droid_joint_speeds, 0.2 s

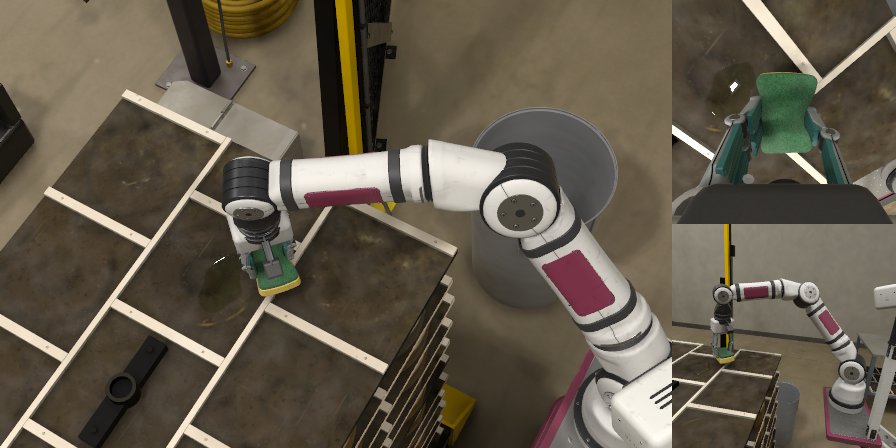R joints 13 35 46 71 -30 82 74, 834 115 1181, 6 -6 -100, -68 -73 1, 48. Torso joints 431. Camera 299 632 2621, 29 -38 -88, -86 -51 -7

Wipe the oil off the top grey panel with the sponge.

[-0.16, 0.32, 0.03, -0.49, -0.22, 0.18, -0.77, 0.62, 0.000]
